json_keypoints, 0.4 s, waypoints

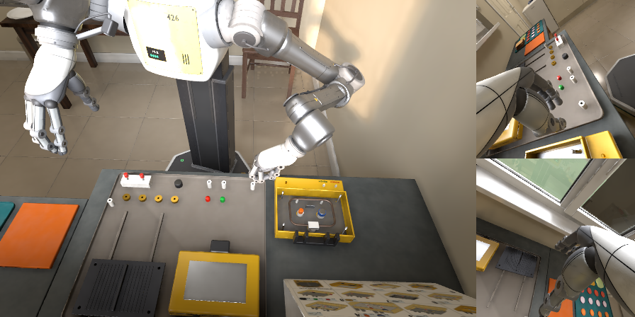R 561 38 442, 0 0 -100, 100 0 0, 104, tips 9 -10 133, 25 112 135, 7 113 135, -11 113 131. L 336 392 120, 0 0 -100, -42 91 0, 25, tips 15 -30 135, 26 -71 135, 7 -72 135, -11 -43 71. Base. Camera 856 467 836, -61 -20 -77, -30 95 0
{"right": {"points": [561.7, 38.1, 562.4, 499.6, 37.8, 442.5, 623.3, 37.8, 442.3], "thumb": [8.8, -10.0, 133.1], "index": [24.9, 112.2, 134.9], "middle": [6.5, 112.7, 135.3], "ring": [-11.4, 113.1, 131.4]}, "left": {"points": [334.9, 391.0, 240.1, 326.1, 411.9, 120.2, 345.0, 371.3, 120.1], "thumb": [15.2, -30.2, 134.7], "index": [25.5, -71.0, 135.3], "middle": [6.8, -71.5, 135.2], "ring": [-10.9, -43.1, 71.0]}, "base": [0.0, 0.0, 0.000]}

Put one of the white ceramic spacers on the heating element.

{"right": {"points": [561.2, 37.9, 562.4, 499.2, 37.8, 442.4, 622.9, 37.8, 442.3]}, "left": {"points": [318.3, 350.8, 205.7, 314.4, 372.5, 85.7, 322.1, 328.3, 85.8], "thumb": [14.9, -30.2, 134.7], "index": [25.3, -70.5, 135.4], "middle": [7.0, -71.3, 135.6], "ring": [-10.9, -43.0, 70.2]}, "base": [0.0, -0.3, 0.000]}
